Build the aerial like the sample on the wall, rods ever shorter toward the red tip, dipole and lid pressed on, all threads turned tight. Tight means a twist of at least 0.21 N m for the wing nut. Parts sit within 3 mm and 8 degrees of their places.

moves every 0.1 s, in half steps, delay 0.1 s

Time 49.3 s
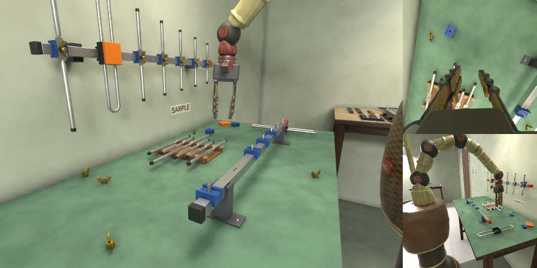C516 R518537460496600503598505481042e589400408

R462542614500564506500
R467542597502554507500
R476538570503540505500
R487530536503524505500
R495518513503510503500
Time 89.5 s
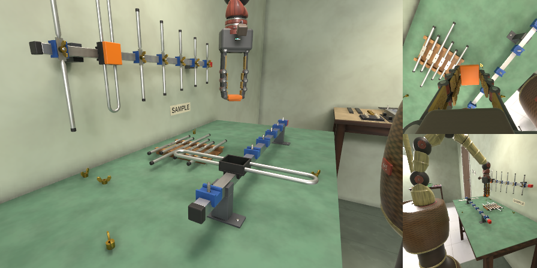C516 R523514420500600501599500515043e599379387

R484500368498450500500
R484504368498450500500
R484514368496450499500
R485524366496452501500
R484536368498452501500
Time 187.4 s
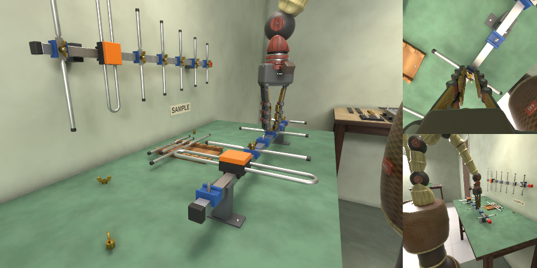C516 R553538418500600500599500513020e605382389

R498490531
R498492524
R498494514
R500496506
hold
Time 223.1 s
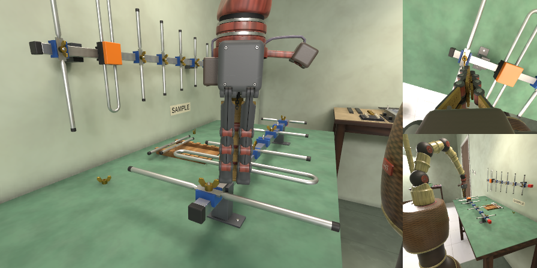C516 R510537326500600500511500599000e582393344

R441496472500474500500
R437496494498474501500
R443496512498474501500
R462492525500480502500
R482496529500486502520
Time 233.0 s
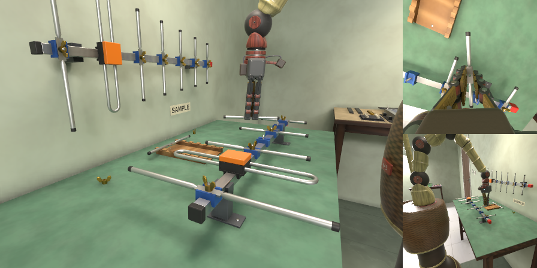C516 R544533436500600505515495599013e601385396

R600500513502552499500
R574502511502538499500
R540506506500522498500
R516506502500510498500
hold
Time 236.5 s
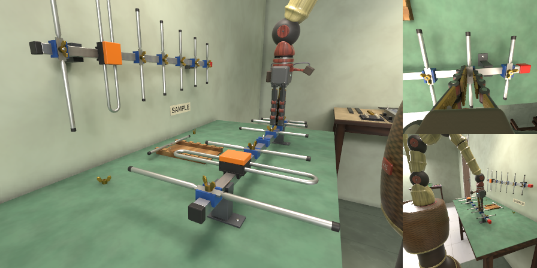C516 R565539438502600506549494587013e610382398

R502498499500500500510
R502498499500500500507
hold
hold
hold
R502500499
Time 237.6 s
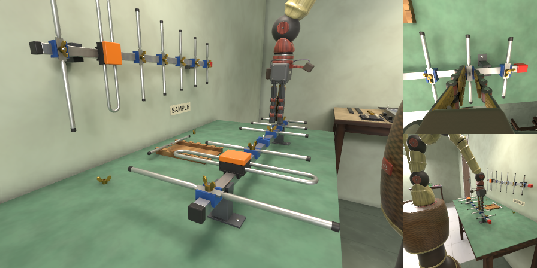C516 R564536438502600506550494586020e611381397

R423488542512516509500
R402496553515522512500
R391498561516524517500
R387496564518524519500
R387496564518524519500
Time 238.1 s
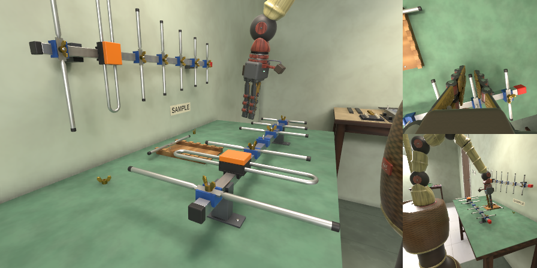C516 R541534452494598518565490575020e603386399

R387502564517524521500
R387512564517524523500
R385522563517524523500
R387534564515524522500
R397542556515520522500
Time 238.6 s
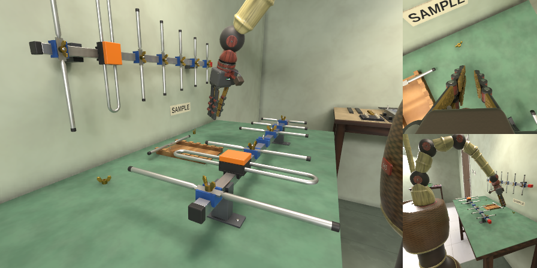C516 R510538469484592535582493557020e589400404

R413544548513516520500
R440538534509512515500
R468530519506506510500
R488518507504502507500
R500508502
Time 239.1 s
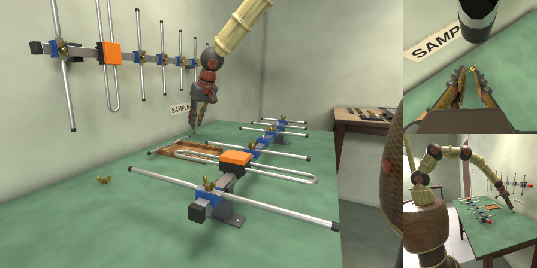C516 R492550479478587544589499546020e578420407

R502500500
hold
hold
R499504506
R497510512
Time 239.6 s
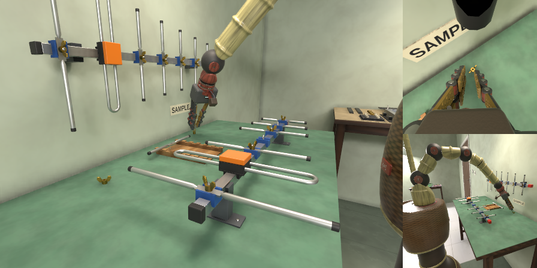C516 R492550479477586544589500546020e578422407

R496520515
R496528517500502500480
R497524514
R498512510500500500500
hold
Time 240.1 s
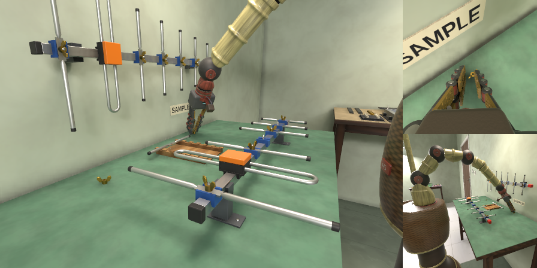C516 R490556483477587545589500546020e576428410

hold
R500502498
hold
hold
hold
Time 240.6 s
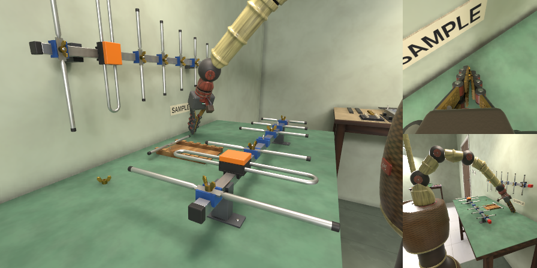C516 R490557483477587544589500546002e575429411

hold
hold
R504494499
R507492496
R521490489
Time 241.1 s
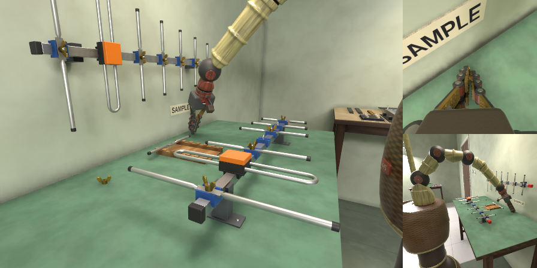C516 R490557483477587544589500546001e575429411

R537488478
R553490472
R558494467
R563498464
R560498466
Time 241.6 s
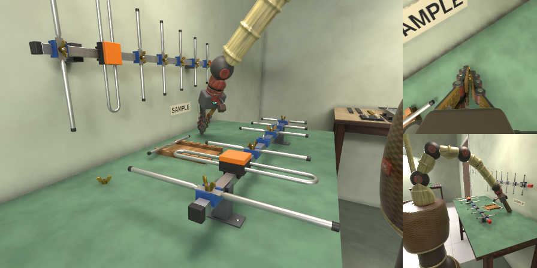C516 R502556477477586545589500546001e582422407

R553498470
R541500477
R524502488
R509504496
R502504499
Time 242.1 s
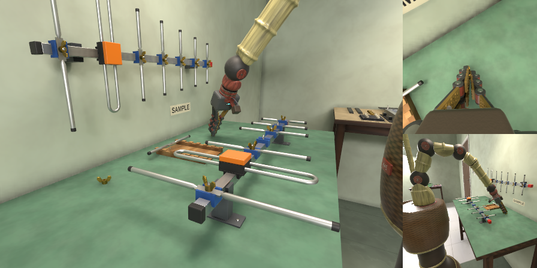C516 R512556471477586545589500546001e589419403

R502502499500500500514
hold
hold
hold
hold
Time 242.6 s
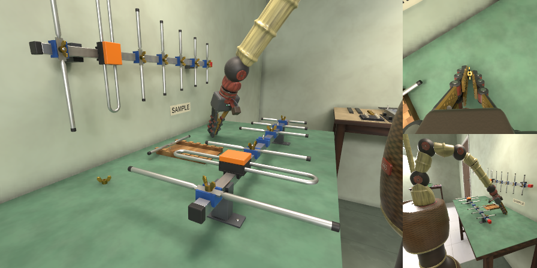C516 R512557471477587544589500546014e589419403

hold
R502494499
R502484499
R502474500498500500500
R501472502495500497500
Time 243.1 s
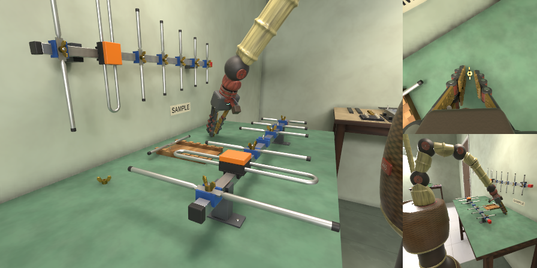C516 R512555471477587544589500546020e589419403

R503476503487500493500
R505486505478500488500
R504494509471500484504
R503500511463502482500
R502498509459500481500
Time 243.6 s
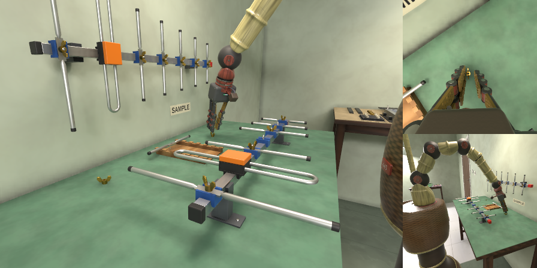C516 R512552472486595528589499546020e584411410

R503496505461500482500
R503496503467500483500
R503496503478500490500
R502496500489500495500
hold
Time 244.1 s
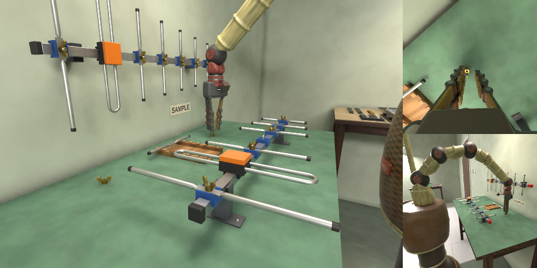C516 R512552474499600501589500546024e579418421

hold
hold
hold
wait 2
R497502497500496500500
R491510494500494500500
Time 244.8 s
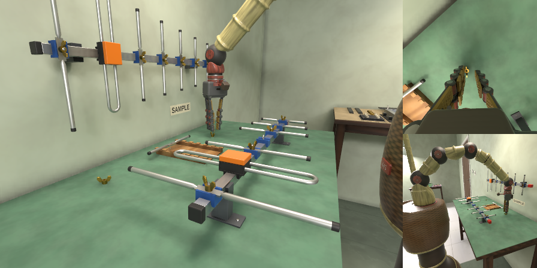C516 R512552474500600500589500546024e579418422

R491522494
R495530497500498500500
R499526498
R500514498
hold
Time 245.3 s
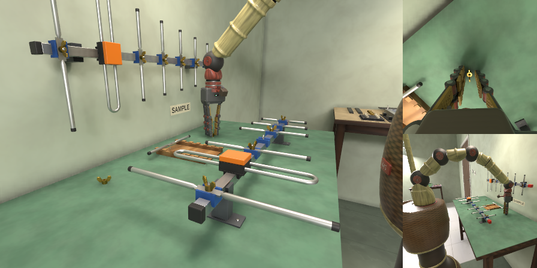C516 R510558473500600500587500548024e577424423

hold
R502498499
R500498498500500500483
hold
hold
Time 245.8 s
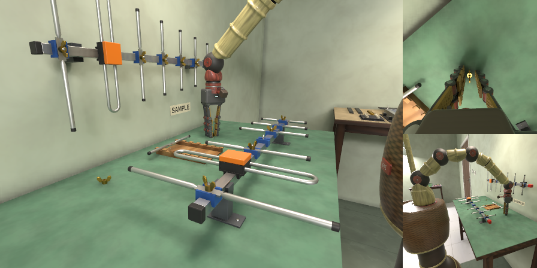C516 R510559473500600500587500548024e577424423

R502498499
hold
hold
hold
hold
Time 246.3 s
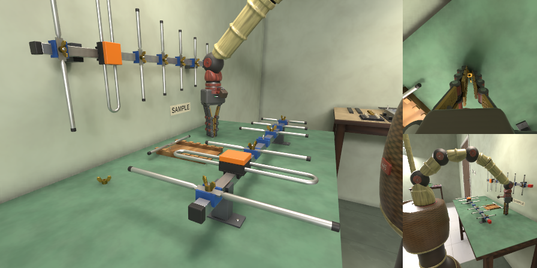C516 R510559473500600500587500548010e577424423

R500496498500500500496
hold
hold
R502496499
hold
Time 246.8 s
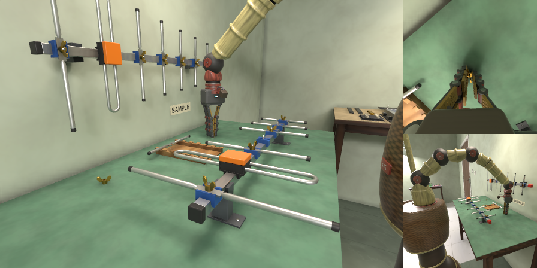C516 R510559473500600500587500548009e577424423

R502496499500500500504
hold
hold
hold
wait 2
R502488499
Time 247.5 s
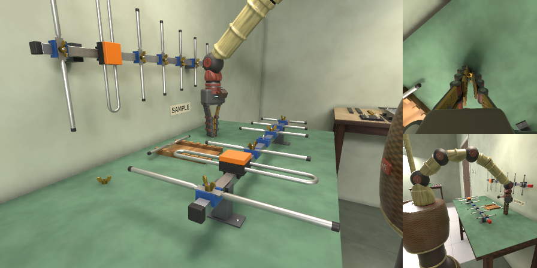C516 R510559473500600500587500548009e577424423

R502476499
R503450497
R508426494
R522406485
R544404472500498500500
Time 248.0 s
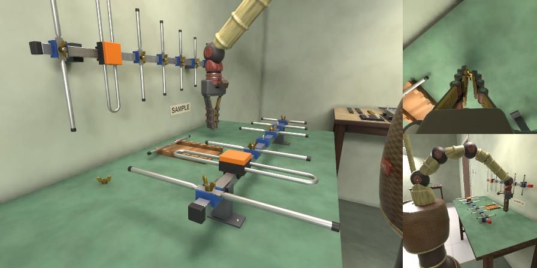C516 R511548473500600500587500548009e579418421

R569418456
R589438442
R604468432
R609486431
R611498429
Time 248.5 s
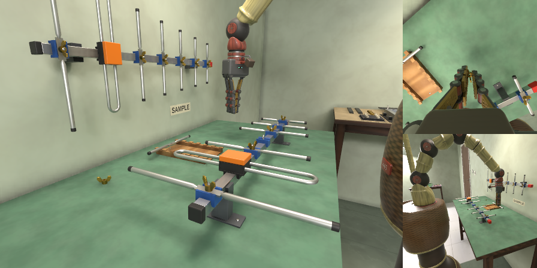C516 R533532459499600501587500549009e594394411

R611498431
R608500433
R599498437499498498500
R579500448
R557504463
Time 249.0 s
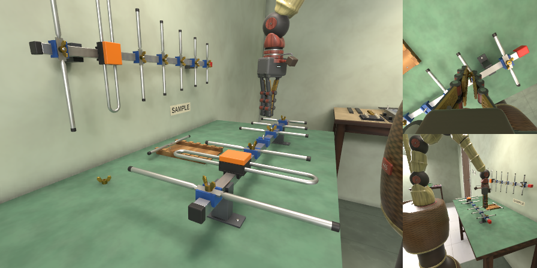C516 R560532441499600500587500550009e610381400

R532506481
R514506493
R504502499500500500500
hold
hold
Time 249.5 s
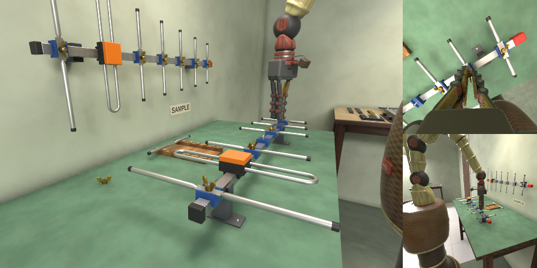C516 R566534438500600500587500550009e613379398

hold
hold
R502498499
R502502499500504500500
R502504499500512500500
R502504500500522500500
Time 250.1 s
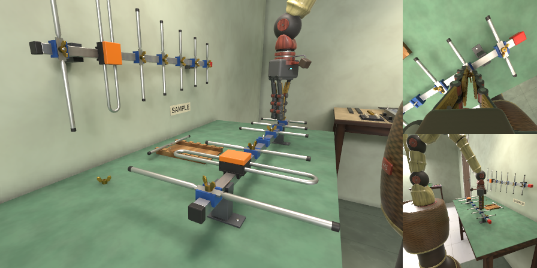C516 R566535438500600500587500549009e613380398

R500504500500532500500
R500504498500538502500
R501502496500538502500
R503500495500538500500
R505498497500540500500
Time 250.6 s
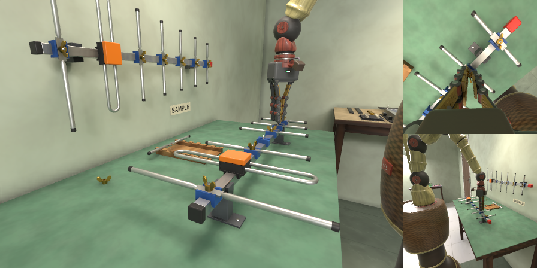C516 R566536438500600500597500522009e612380399

R504502499500536500500
R502506500500530500500
R500510500500526500500
R500514500500520500500
R502498500500492500500
